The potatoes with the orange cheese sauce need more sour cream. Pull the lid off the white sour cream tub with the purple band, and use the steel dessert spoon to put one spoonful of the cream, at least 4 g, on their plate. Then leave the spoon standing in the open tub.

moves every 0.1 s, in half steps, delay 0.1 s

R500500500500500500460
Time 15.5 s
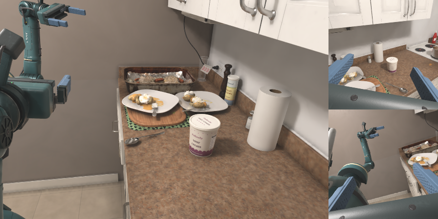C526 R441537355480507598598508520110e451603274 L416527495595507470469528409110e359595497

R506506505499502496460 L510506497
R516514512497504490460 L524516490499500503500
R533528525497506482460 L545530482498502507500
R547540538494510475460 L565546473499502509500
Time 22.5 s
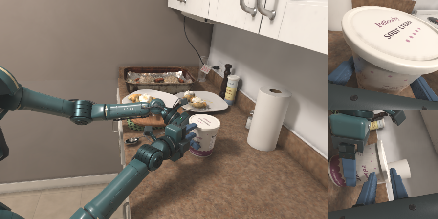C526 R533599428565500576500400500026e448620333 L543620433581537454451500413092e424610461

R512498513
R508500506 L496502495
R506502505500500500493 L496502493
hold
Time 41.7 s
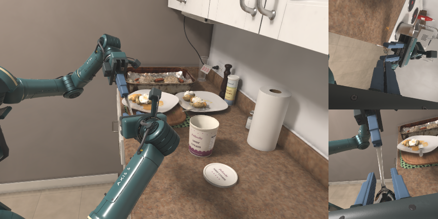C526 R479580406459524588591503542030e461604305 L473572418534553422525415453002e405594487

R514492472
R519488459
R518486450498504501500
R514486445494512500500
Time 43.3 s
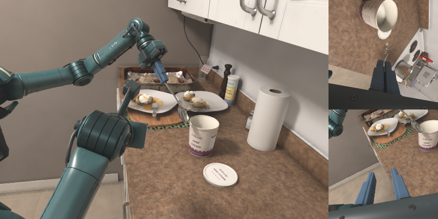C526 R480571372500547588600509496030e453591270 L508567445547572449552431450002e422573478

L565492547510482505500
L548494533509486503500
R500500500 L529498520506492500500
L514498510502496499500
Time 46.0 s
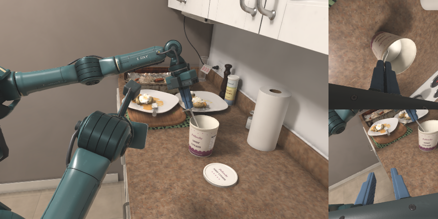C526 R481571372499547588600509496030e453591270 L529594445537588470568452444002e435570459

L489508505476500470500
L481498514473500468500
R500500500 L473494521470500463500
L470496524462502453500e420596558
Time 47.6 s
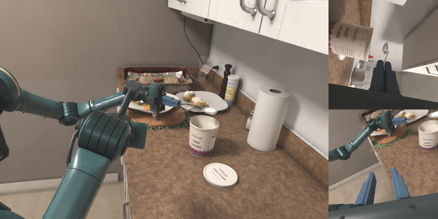C526 R481571372499547588600509496030e453592271 L519592453577491437493400506002e406619473

hold
hold
hold
hold
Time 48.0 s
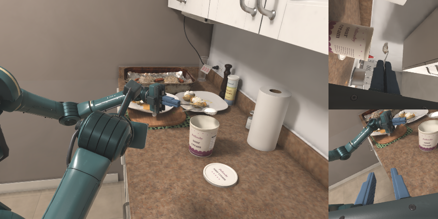C526 R481571372499547588600509496030e453592271 L519592453577491437493400505002e406619473

hold
hold
hold
hold
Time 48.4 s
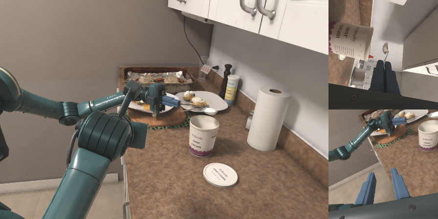C526 R481571372499547588600509496030e453592271 L519592453577491437493400505002e406619473

hold
hold
L493498511500498500500
L484496524500494500500
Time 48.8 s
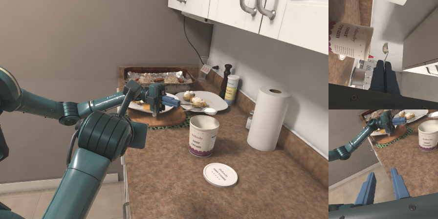C526 R481571372499547588600509496030e453592271 L519592453577491437493400505002e405619474

L473494542501488502500
L465494555501484502500
L458494561501484502500
L458494566501484502500
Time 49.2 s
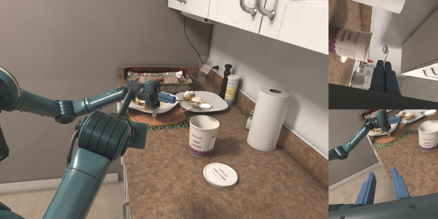C526 R481571372499547588600509496030e453592271 L512591463583493445494400504002e395619480

L459494569501484502500
L459494571501484502500
L459494576503486501500e457492517
L459496578503486501500e461492516
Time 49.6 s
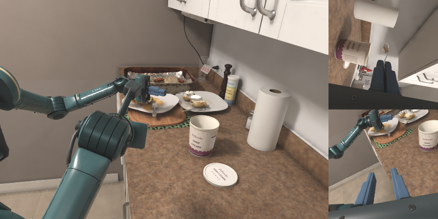C526 R481571372499547588600509496030e453592271 L504590479589495455496400503002e385617485

L459496578501486502500e463490516
L459496578501486502500
L461496577501488502500
L461496577501488502500
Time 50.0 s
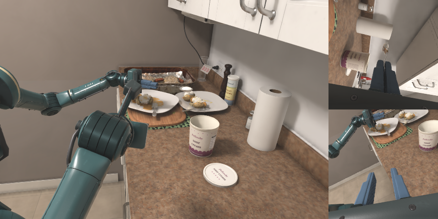C526 R481571372499547588600509496030e453592270 L494590498594497465498400501002e377614488

L461494577500486500500
L462496579501486502500
L463496576501486502500
L462496579501486502500
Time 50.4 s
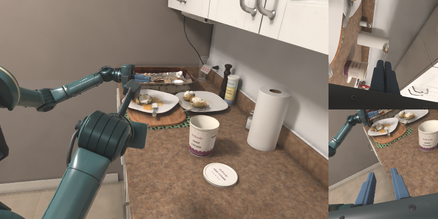C526 R481571372499547588600509496030e453592270 L487589513596499474499400501002e371611491

L464502578501488504500
L464504578502490506500
L466512578502494508500e507480510
L469522577504498511500
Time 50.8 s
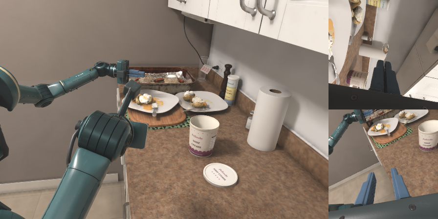C526 R481571372499547588600509496030e453592270 L479590530598503481503400500002e370607493

L477528566503498518500
L484526549503498524500
L492526528505498530500
L501526510504498534500
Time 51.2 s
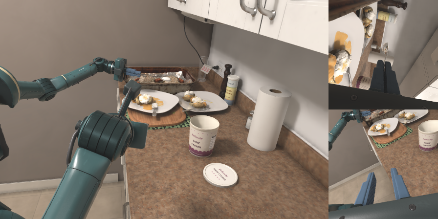C526 R481571372499547588600509496030e453592270 L475596542597518482517402497002e374599496

L507526502504500534500
L508524500506500532500
L508520500504500526500
L506514500507502517500
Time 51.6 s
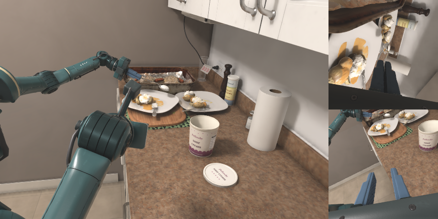C526 R481571372499547588600509496030e453592270 L477601543589542483541409492002e378593498

L504506499536516501500
L502502499567534492500
L500498500584546486500
L500498500590550485500
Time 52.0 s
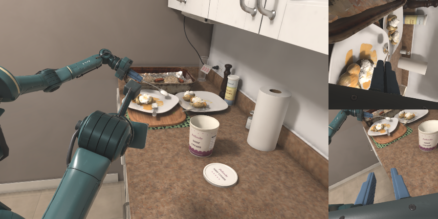C526 R481571372499547588600509496030e453592270 L477602543587547484537418456002e379592498

L500500500593550484500
L499500498594552485500
L499500498594552485500
L500498500592550486500
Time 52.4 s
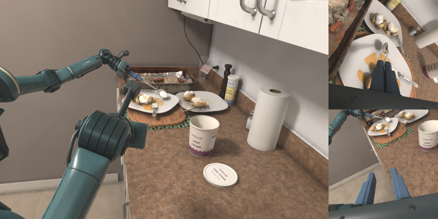C526 R481571372499547588600509496030e453592270 L477602542587547484502465406002e379593498

L500500500582544487500
L500500500568538489500
L500500500548526491500
L502498499530516495500
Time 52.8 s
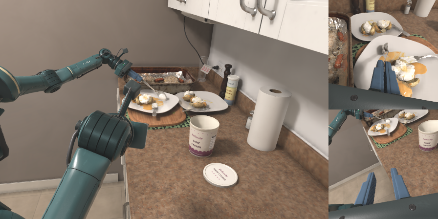C526 R481571372499547588600509496030e453592270 L477602542587547484471521407002e379593497

L500500500514508498500
L500500500
hold
hold
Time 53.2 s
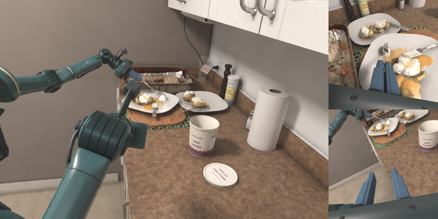C526 R481571372499547588600509496030e453592270 L477602542587547484467530411002e379593497

hold
hold
hold
hold
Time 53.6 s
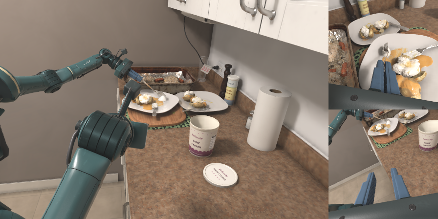C526 R481571372499547588600509496030e453592270 L477602542587547484467530410002e379593497

hold
hold
hold
hold
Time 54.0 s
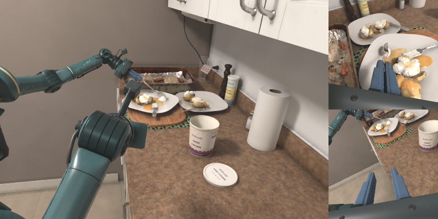C526 R481571372499547588600509496030e453592270 L477602542587547484467530410002e379593497

hold
hold
L503486495
L507468487501500502500
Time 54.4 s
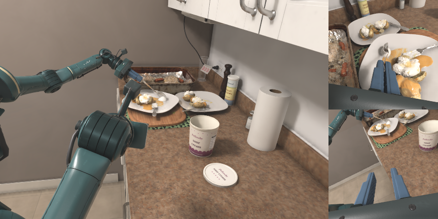C526 R481571372499547588600509496030e453592270 L477602542587547484467530410002e379593497

L510446478499500504500
L513428469499500504500
L514422464500500506500
L517424459498502507500e529478497
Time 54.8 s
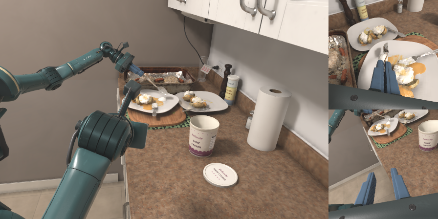C526 R481571372499547588600509496030e453592270 L480590537585550484466529410002e381588498

L526436444498502507500
L534450427499500509500
L538462413499500511500
L540468406499502511500
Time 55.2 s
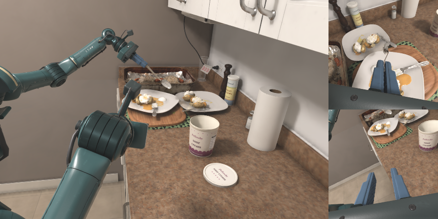C526 R481571372499547588600509496030e453592270 L485577523581556484464526411002e387585497

L543474403497502511500
L545474402498502513500
L544472400498502513500
L544472400497502511500
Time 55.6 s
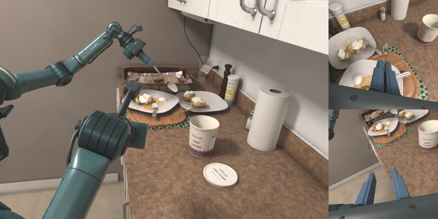C526 R481571372499547588600509496030e453592270 L494571502575563482460522411002e398582494

L542476401499502511500
L544480400499502511500
L546488400499502511500
L544494400497500511500
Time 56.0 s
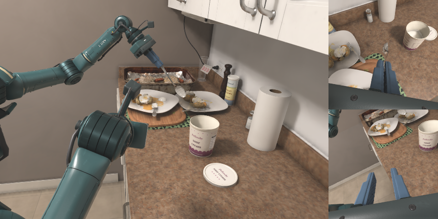C526 R481571372499547588600509496030e453592270 L503566480569570481458518411002e410577487

L544498398499500511500
L546498398499502511500
L546498398499502511500
L542498405499500511500
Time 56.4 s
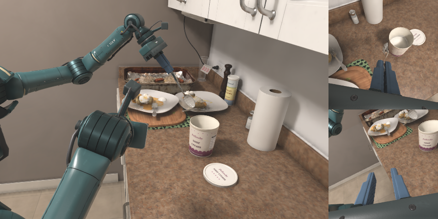C526 R481571372499547588600509496030e453592270 L513565458563575480455514412002e423572476

L531498425499500509500
L522500451
L511500476
L504500492500500500500e508500491
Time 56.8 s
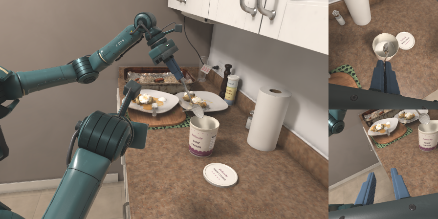C526 R481571372499547588600509496030e453592270 L518565444558579480455511411002e429569469

Le505504494
hold
hold
hold
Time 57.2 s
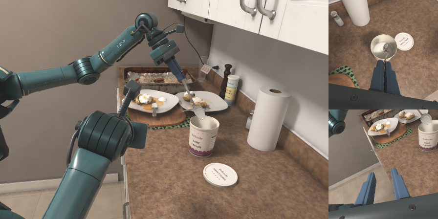C526 R481571372499547588600509496030e453592270 L519565443558579480455511412002e430570468

hold
hold
hold
hold
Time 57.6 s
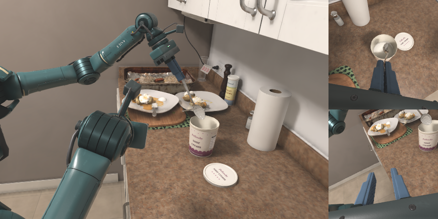C526 R481571372499547588600509496030e453592270 L519565443558579480455511412002e430570468

hold
hold
hold
L506518500501500504500
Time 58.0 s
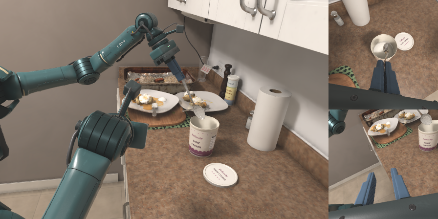C526 R481571372499547588600509496030e453592270 L519565443558579480455511412002e430570468

L514536498502500508500
L524556495504500511500
L527566494504500511500
L527568494504500511500
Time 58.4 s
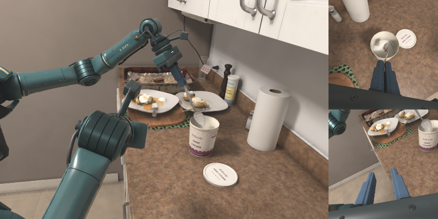C526 R481571372499547588600509496030e453592270 L522574442553583482454510412002e432571465

L524564495503500510500
L520560496502500506500
L517554495501500504500
L515546495503500503500
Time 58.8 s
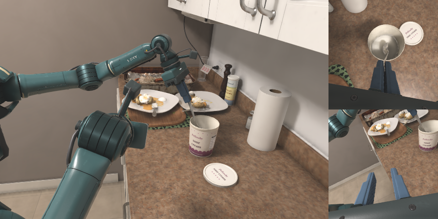C526 R481571372499547588600509496030e453592270 L527588441548586483453508412002e434575461

L513540496503500503500
L511528496501500504500
L508514498501500504533
L503504497501500504500
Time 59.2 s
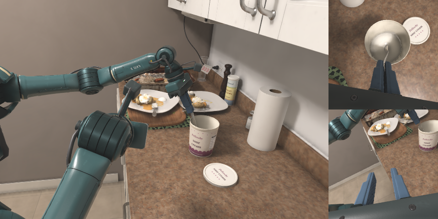C526 R481571372499547588600509496030e453592270 L530595440545588484453508412002e436575458

hold
hold
hold
hold
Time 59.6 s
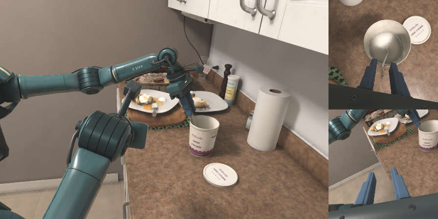C526 R481571372499547588600509496030e453592270 L530595440544588485453508412033e436575457

hold
hold
hold
hold
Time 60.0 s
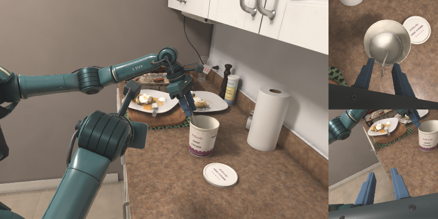C526 R481571372499547588600509496030e453592270 L530595440544588485453508412035e436575457

hold
L497492503
L491480505
L483464505
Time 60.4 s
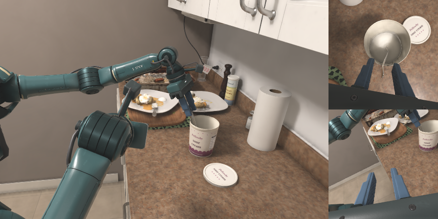C526 R481571372499547588600509496030e453592270 L530594440544588485453508412035e436574458

L475454508
L467454515497498497500
L455460524494496494500
Re501500502 L442474535491492490500e455538564
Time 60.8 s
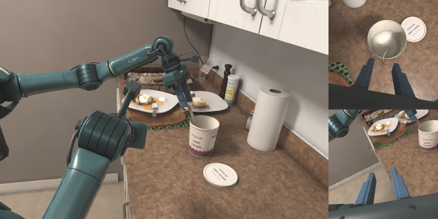C526 R481571372499547588600509496030e453592270 L522584444547587484455508411035e432574465

L432484544487490485500
L429492547486488483500
L431494547487490485500
L446496536488492489500
